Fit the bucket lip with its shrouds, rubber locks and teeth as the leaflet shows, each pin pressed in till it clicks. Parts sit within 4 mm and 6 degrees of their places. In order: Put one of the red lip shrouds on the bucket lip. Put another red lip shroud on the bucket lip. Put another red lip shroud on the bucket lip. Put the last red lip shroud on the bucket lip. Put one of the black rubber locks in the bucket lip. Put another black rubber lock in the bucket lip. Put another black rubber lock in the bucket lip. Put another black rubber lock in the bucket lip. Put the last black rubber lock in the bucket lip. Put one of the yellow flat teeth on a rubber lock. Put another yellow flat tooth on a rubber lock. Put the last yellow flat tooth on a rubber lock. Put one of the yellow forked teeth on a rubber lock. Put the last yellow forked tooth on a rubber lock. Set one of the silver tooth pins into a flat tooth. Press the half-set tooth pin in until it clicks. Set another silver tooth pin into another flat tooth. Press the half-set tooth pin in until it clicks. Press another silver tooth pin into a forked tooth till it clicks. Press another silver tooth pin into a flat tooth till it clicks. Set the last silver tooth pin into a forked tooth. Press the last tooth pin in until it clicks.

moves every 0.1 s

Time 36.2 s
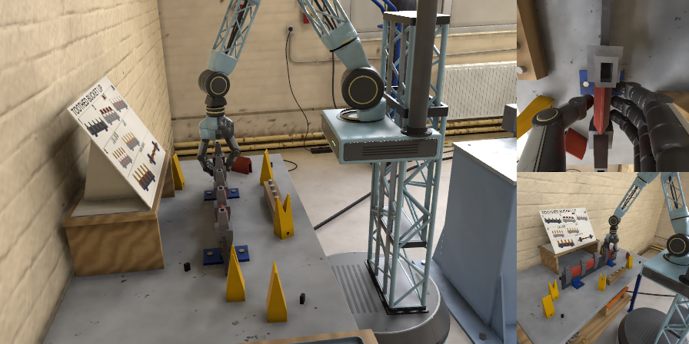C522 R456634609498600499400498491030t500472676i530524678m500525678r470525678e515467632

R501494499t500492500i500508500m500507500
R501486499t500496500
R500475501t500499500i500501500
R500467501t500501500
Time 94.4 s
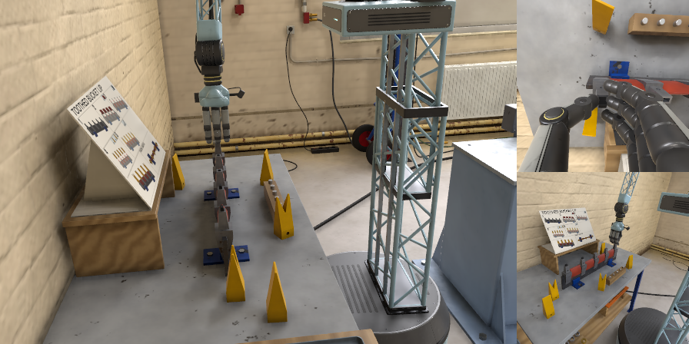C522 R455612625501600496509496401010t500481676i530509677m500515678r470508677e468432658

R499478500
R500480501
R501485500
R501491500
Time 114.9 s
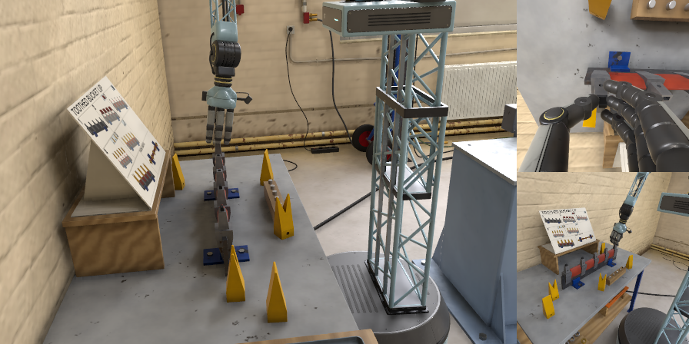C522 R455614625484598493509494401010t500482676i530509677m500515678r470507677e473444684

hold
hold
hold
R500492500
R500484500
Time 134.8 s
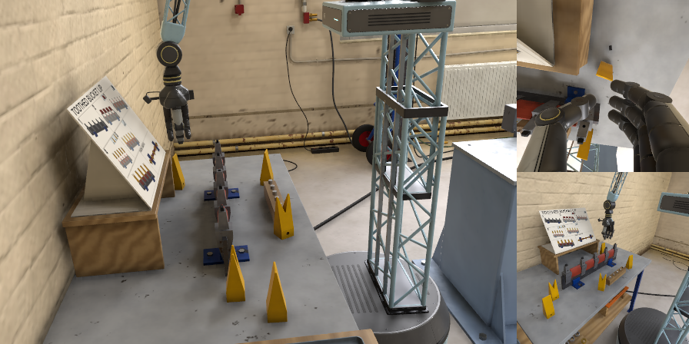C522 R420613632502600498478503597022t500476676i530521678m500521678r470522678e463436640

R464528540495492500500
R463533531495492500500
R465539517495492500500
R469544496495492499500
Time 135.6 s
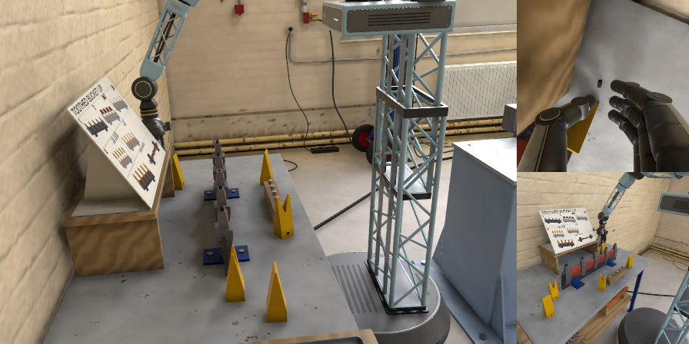C522 R398642634507599488461514591022t500476676i530521678m500521678r470522678e456476657

R493517487
R497508492
hold
hold
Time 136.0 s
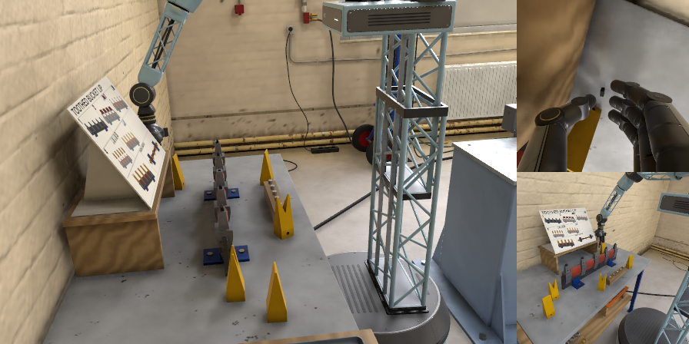C522 R397645631506599488460514591022t500476676i530521678m500521678r470522678e455481655

hold
R501506499t500501500i500499500
R502511498
R503517497t500505498i500497499m500498499r500498499
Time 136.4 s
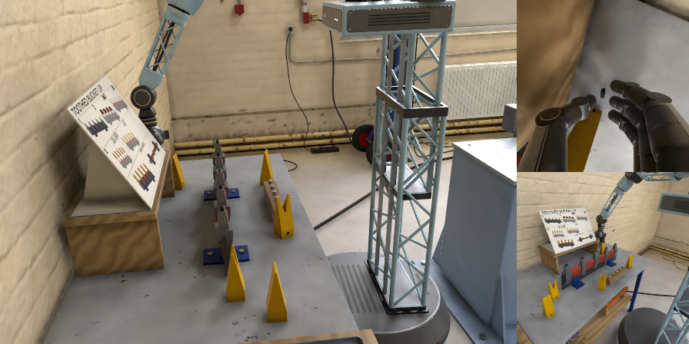C522 R397648631506599488460514591021t500477676i530521678m500521678r470522678e455483654

R501517497500501500500t500502500i500499500m500498500r500498500
R501516497t500504499i500498500
R501512498t500507498i500496499m500497499r500497499
R500507499t500499500i500501500m500501500r500501500
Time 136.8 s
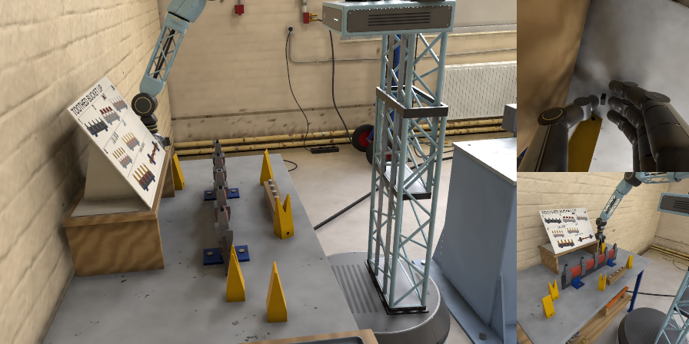C522 R398654630506599487461514591013t500482674i530517677m500519677r470519677e455488653

R501503500t500497502i500501501m500500501r500500501
Rt500496502i500502501m500501501
hold
hold
Rt500504500i500496500m500497500r500496500
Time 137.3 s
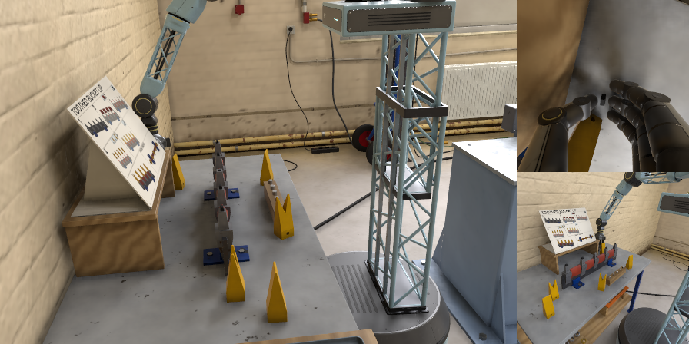C522 R398654630506599487461514591018t500479676i530519678m500520678r470519678e455489653

Rt500505500i500494500m500495500r500494500
R500499500t500505500m500495500r500494500
Rt500505500i500494500m500495500r500494500
Rt500505500i500494500m500495500r500494500
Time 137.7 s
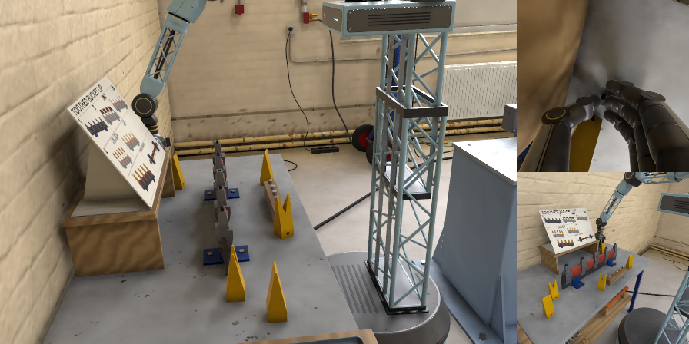C522 R398654630506599487461514591008t500484676i530513678m500515678r470513678e455489653

Rt500505500i500494500m500495500r500494500
Rt500501499i500499499m500499499r500499499
Rt500504498i500499499m500497498r500499499
hold
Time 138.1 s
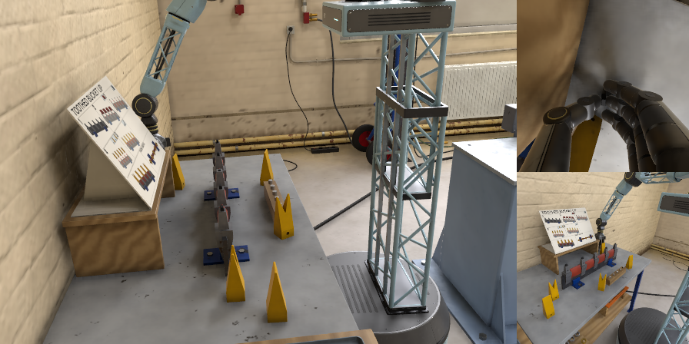C522 R398654630506599487461514591005t500486676i530509678m500514678r470509678e455489653

Ri500499500m500495499r500499500
R500496500
R499488501
R499477504500498501500
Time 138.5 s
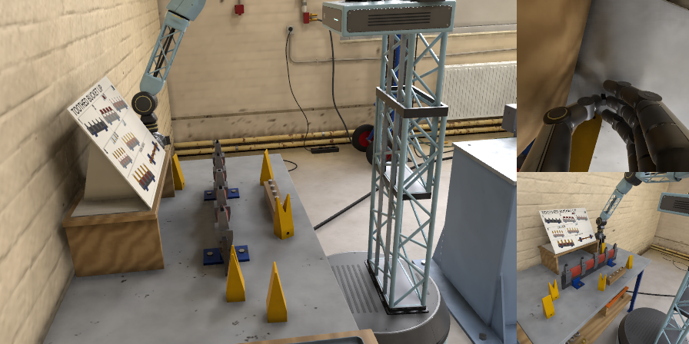C522 R398651630505599488461514591004t500487676i530508678m500514679r470508678e455487653

R500467506500496501500e503470512
R503459509500492502500e505460514
R507452513500489502500e508452516
R511447517501486503500e511446517
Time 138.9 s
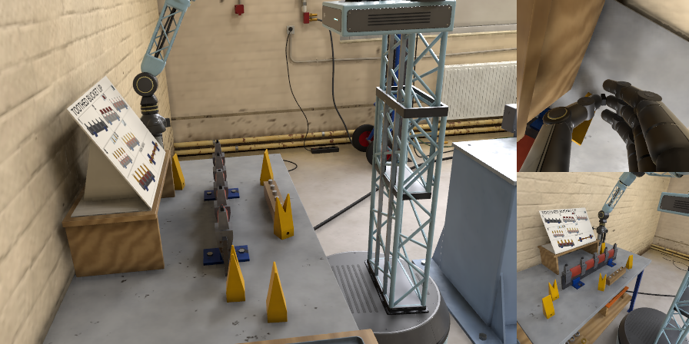C522 R399635634503599488450512586004t500487676i530508678m500514679r470508678e457471657

R514446518501485503500
R518448515501483503500
R522452506501482502500
R527462489502482502500
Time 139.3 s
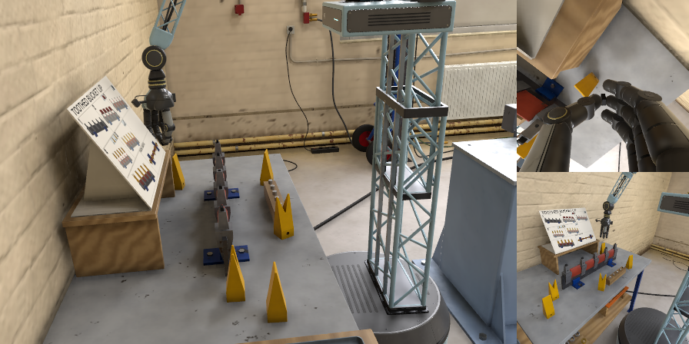C522 R407614639501600491431507572004t500487676i530508678m500514679r470508678e463449663

R531476470502482503500
R535488456502483502500
R535494452502484502500
R534495452502484502500
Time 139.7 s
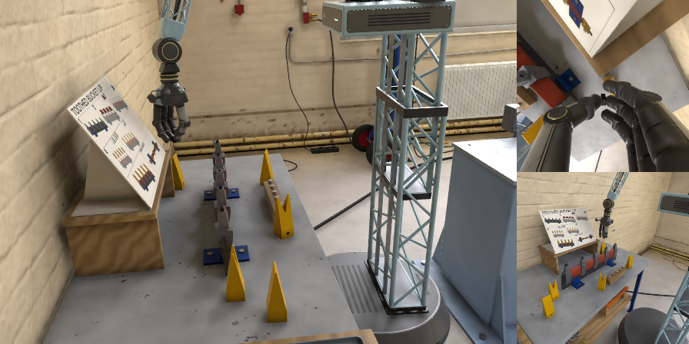C522 R419610625499600493417503556004t500487676i530508678m500514679r470508678e464436650

R534495452501484502500e500482452
R534495451502484502500e501483448
R534495453502485502500e503484442
R533496454502485501500e505487438
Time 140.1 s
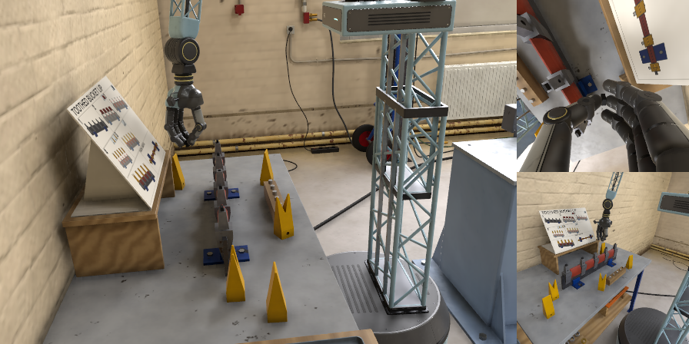C522 R434608603496600495406498535004t500487676i530508678m500514679r470508678e465429629

R531496456502486501500e509488438
R530496457502486502500e512489437
R529495459502487502500e515490437
R528495459503487502500m500494498e518491437
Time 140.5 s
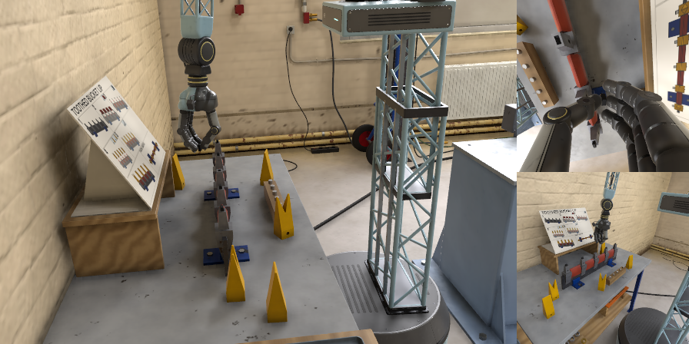C522 R446606587494600496401495516004t500487676i530508678m500514679r470508678e470424604

R527496458503487502500
R527496456503486502500
R524496456502487501500
R521496459502489501500
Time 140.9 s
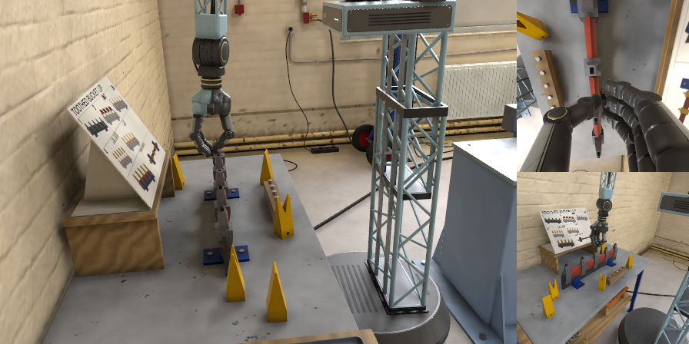C522 R456604569492600499400492498004t500487676i530508678m500514679r470508678e479422580

R517497467502491501500
R514498474501493501500
R509499483
hold
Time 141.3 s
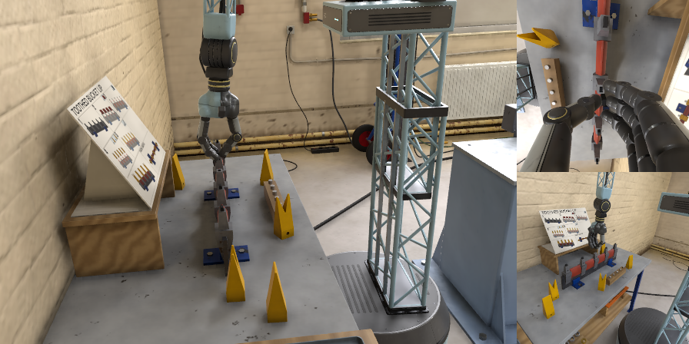C522 R461604560491600499401491490004t500487676i530508678m500514679r470508678e487421568

R500499500500500500500
hold
hold
R500508500501500501500
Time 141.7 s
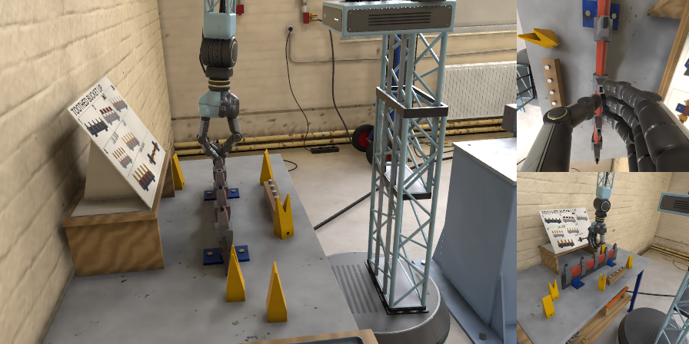C522 R461603560491600499401491490004t500487676i530508678m500514679r470508678e487421568

R500515500501500502500
R502518499501500502500
R501514499501500502500
R500510502501500502500
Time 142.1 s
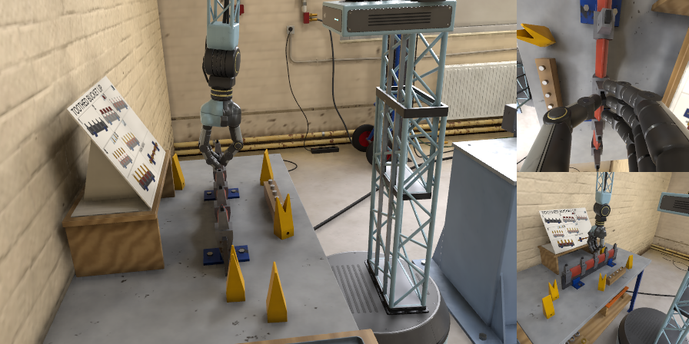C522 R461610560489599501401489489004t500487676i530508678m500514679r470508678e489427559

R499506501
R500503500
hold
hold
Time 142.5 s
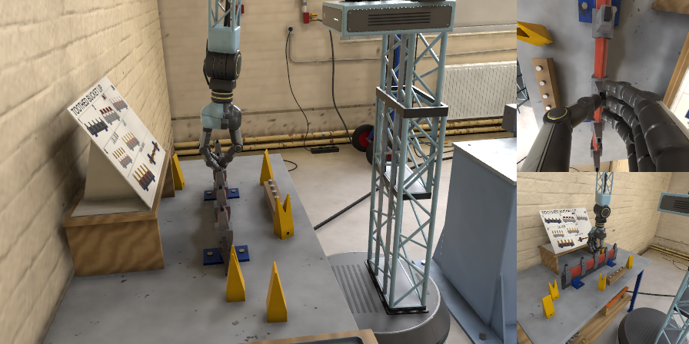C522 R461611560488599501401488490004t500487676i530508678m500514679r470508678e491429555

hold
R501501500
R501502500
R500502501
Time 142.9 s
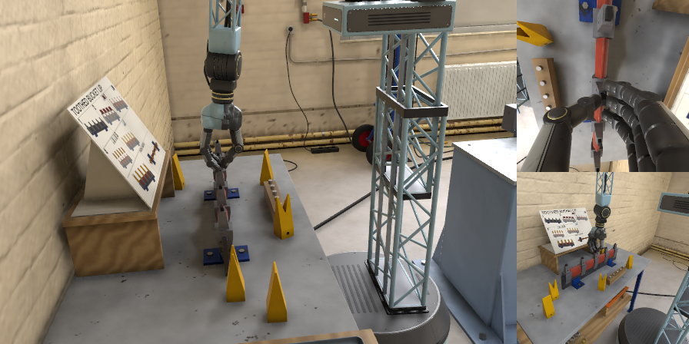C522 R461612560488599501401488489004t500487676i530508678m500514679r470508678e491429555

R500501500
R500501500
R500502500
hold
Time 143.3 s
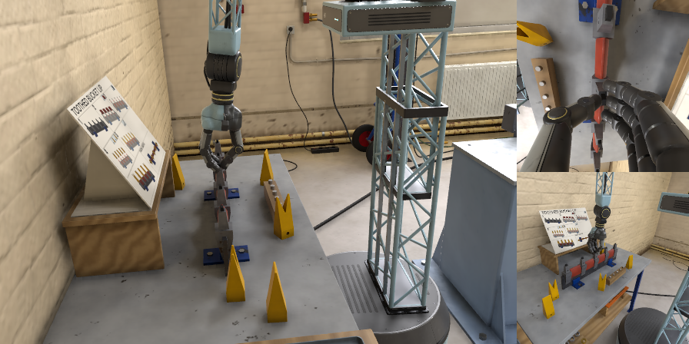C522 R461612560488599501401488489004t500487676i530508678m500514679r470508678e491430554

R500502501
R500503501
R500504500
R500504500
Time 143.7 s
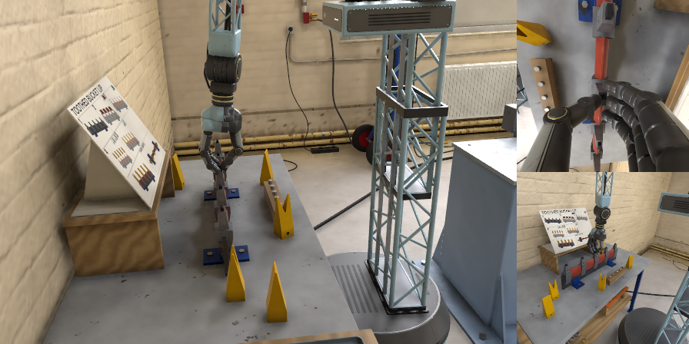C522 R461613560488599501401488489004t500487676i530508678m500514679r470508678e490431554

R500504501
R500503501
R500500500
hold
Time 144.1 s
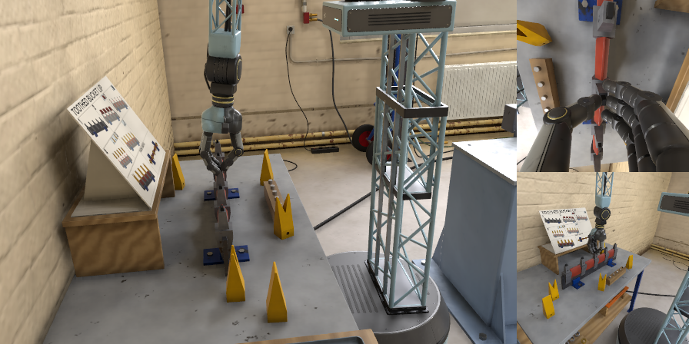C522 R461614560488599501401488489004t500487675i530508678m500514679r470508678e490432553

hold
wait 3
Rt500502500m500495498
R500500501t500501500m500498499
Rt500500499m500501500
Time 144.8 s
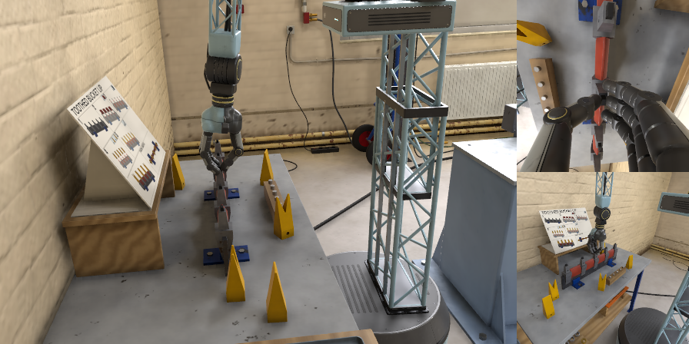C522 R461614560488599501401488489004t500486676i530508678m500514679r470508678e490431553

Rt500499500i500501500r500501500
Ri500502500m500501500r500502500
Rt500499500
Rt500497500i500503500m500502500r500503500
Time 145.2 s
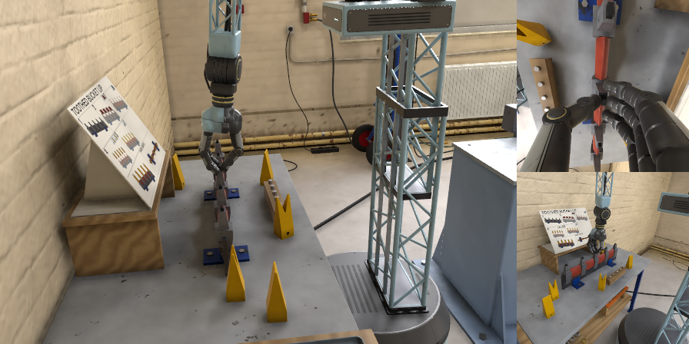C522 R461614560488599501401488489007t500485676i530510678m500516679r470510678e490431553

Rt500493500i500508500m500505499r500508500
Rt500490500i500509500r500509500
Rt500494500m500503499
Rt500498500m500501500
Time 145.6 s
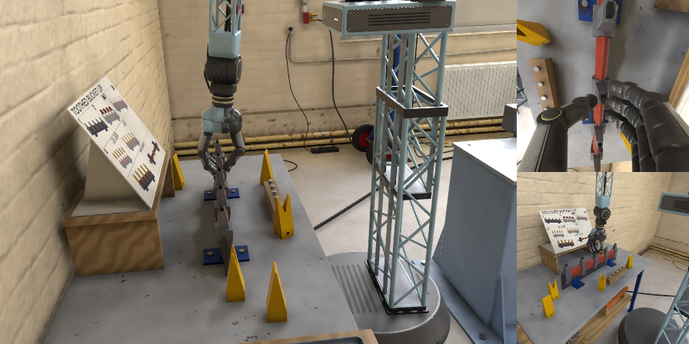C522 R461614560488599501401488489019t500478676i530518678m500520678r470518678e490432553

hold
R500499500
R500493500m500499500
R500485500
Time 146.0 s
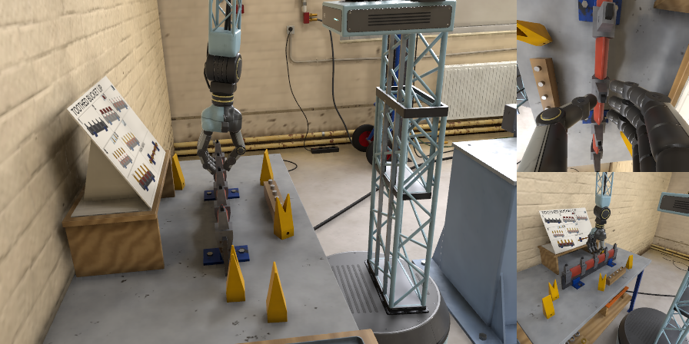C522 R461612560488599501401488489019t500478676i530519678m500520678r470519678e491431554

R500475500
R500469500
R500469500
R500475501
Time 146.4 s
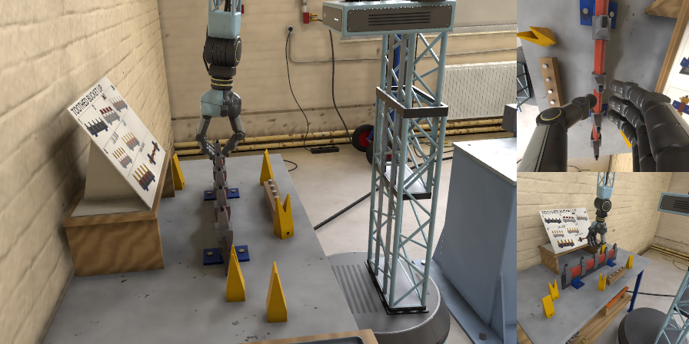C522 R461601560487599501401488490018t500478676i530519678m500519678r470519678e493420560

R500485501
hold
hold
hold
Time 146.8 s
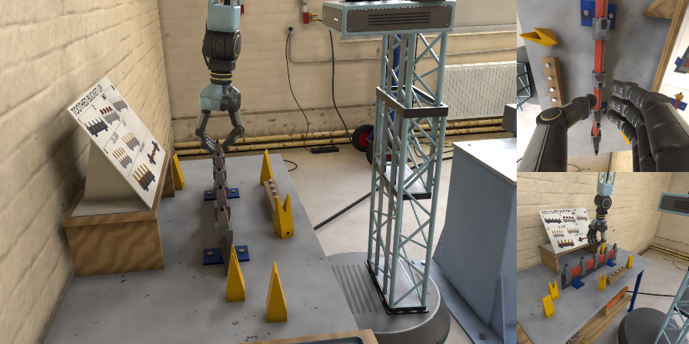C522 R461598560488599501401488489018t500478676i530519678m500519678r470519678e493416563

hold
Rt500499501i500503501m500502501r500503501
Rt500485506i500521506m500516505r500521506
Rt500461508i500556504m500541506r500556504
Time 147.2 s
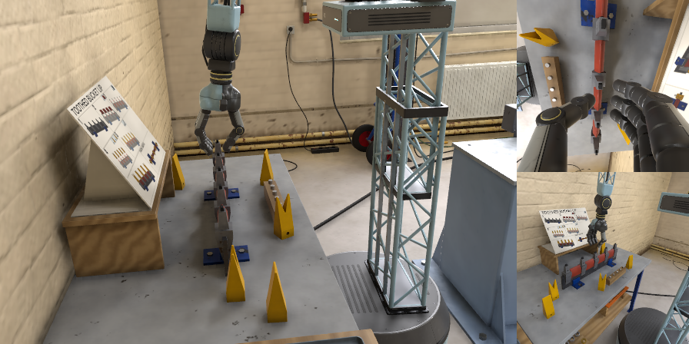C522 R461598560488599501401488489035t500470679i530532682m500529682r470532682e493416564

Rt500442502i500584489m500557501r500584489
Rt500445495i500572481m500553495r500572481
Rt500465493m500533493
Rt500480494i500518489m500515495r500518489
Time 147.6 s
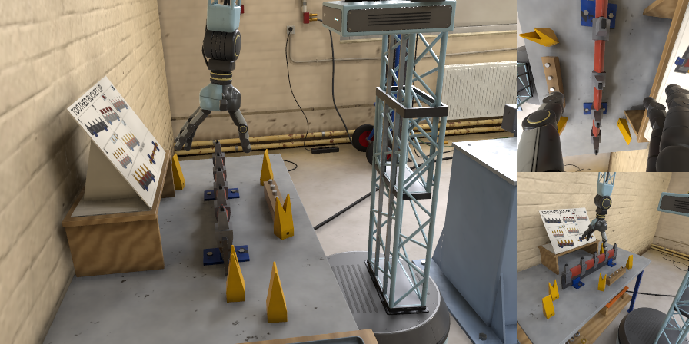C522 R461598560488599501401488489145t500416679i530610668m500585680r470610668e493416564

Rt500489496i500514489r500514489
Rt500495498i500511491r500511491
R499500501499501500500t500501499i500507494m500497500
R497501504499503501500t500506500m500494500
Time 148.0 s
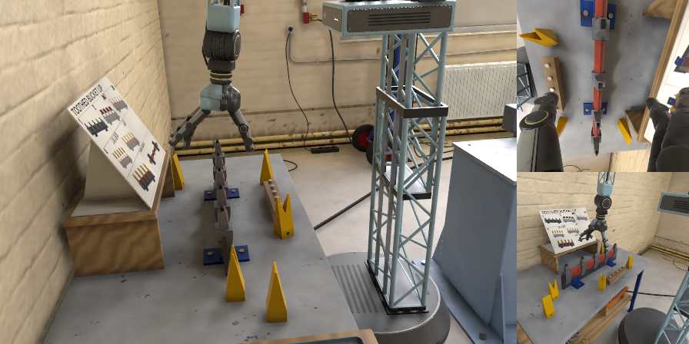C522 R461598560488599501401488490152t500410676i530624657m500588678r470624657e493416564

R494502509499506502500t500509500m500491500
R492503513498510502500t500510500m500490500
R489503517497513503500t500510499m500490500
R485504523497516504500t500508499m500490500
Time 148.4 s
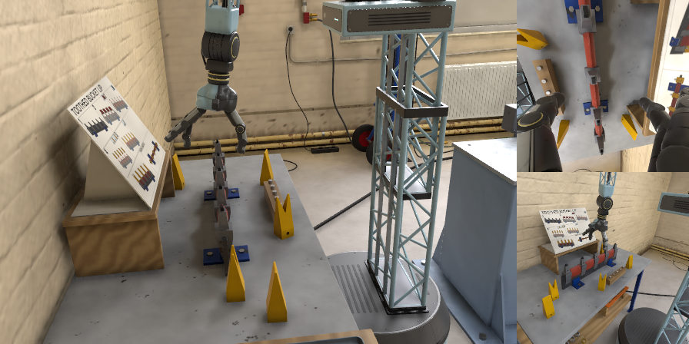C522 R457600566484599500401484505130t500422676i530625657m500575678r470625657e492418563

R484505524496517504500t500507499m500490499
R483506525496518505500t500506500m500489500
R483506526495519505500t500507500m500489500e493510500
R484506526495518505500t500508500m500489500e491510502
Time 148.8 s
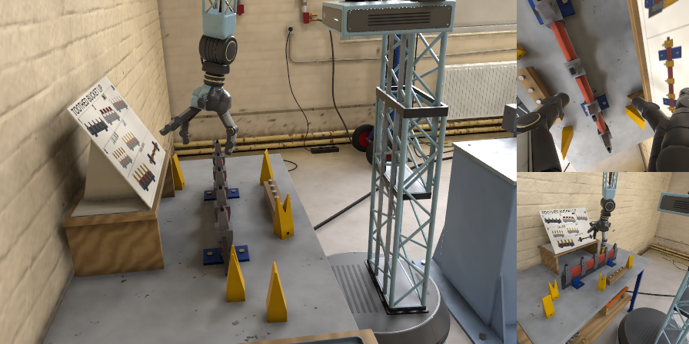C522 R450602576478598498407480531109t500429676i530625657m500562678r470625657e489421563

R484505526495518505500t500508500m500489500e488511508
R484505526494518504500t500508500m500489500e487509510
R484505527494519504500t500509500m500489500e486509513
R485505527494518504500t500509500m500488500e485509516
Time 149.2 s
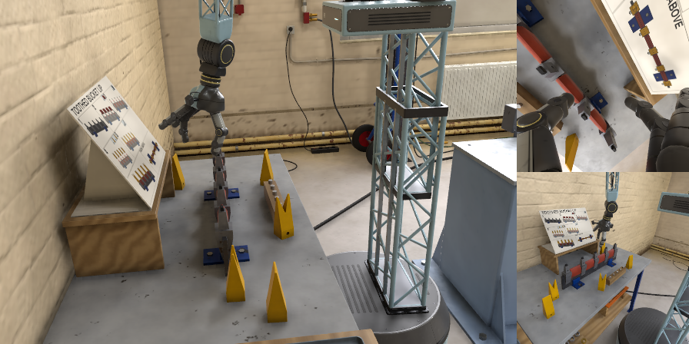C522 R443604586473596497419479555087t500438676i530625657m500548678r470625657e484425568

R485505527493518505500t500509500m500489500
R485505527493518505500t500509500m500495500
R486505528493518504500t500509500m500496500
R486506527493518504500t500509500
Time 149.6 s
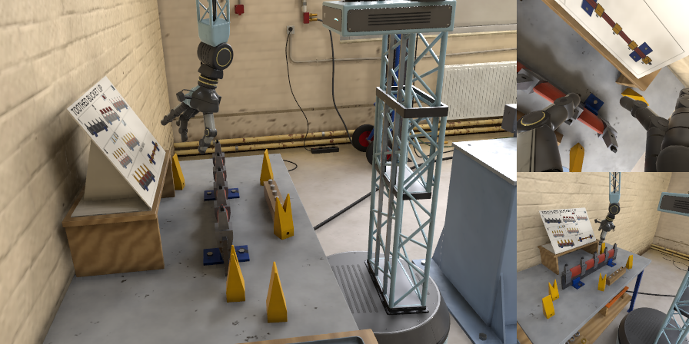C522 R437606597466594496437481576069t500448676i530625657m500540678r470625657e477428577

R486506528492518504500t500510500
R486505528492517504500t500501500m500497500e484508532
R487504528491517504500t500508499i500498502m500485497r500497502e484507535
R488505528491517504500t500502500i500500499m500499500r500500499
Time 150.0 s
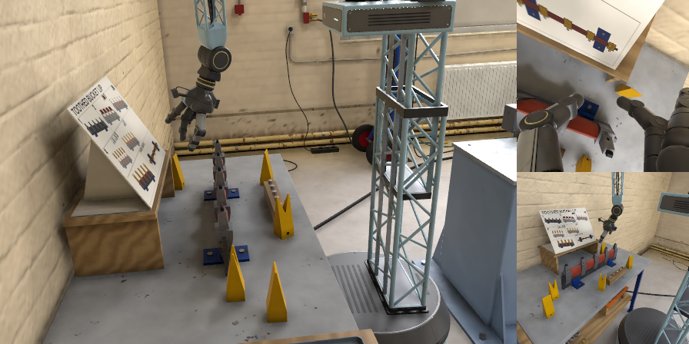C522 R432608608460592494458488590053t500455676i530624657m500532677r470623658e470431590

R488505529491517504500t500505500m500504501r500501499
R488505529491517503500t500503500
R488504528490517503500i500503497
R488505528490517503500i500503497m500501500e490508544
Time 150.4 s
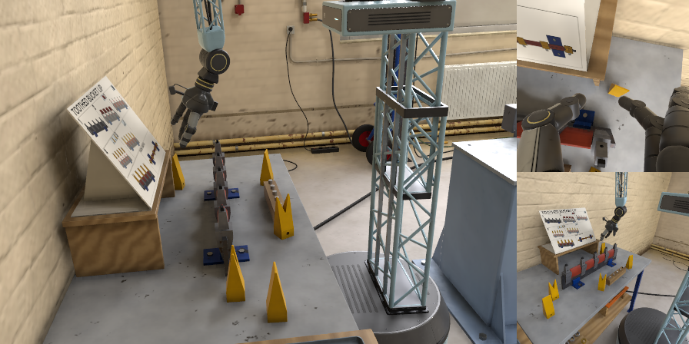C522 R426610619455589492482499598057t500458676i530620661m500538678r470625656e464434606

R488505527491516503500i500503497e492509541
R490504523491513503500e494508537
R492503519493511503500i500503497e496505533
R494502515494508502500i500506495e497505526
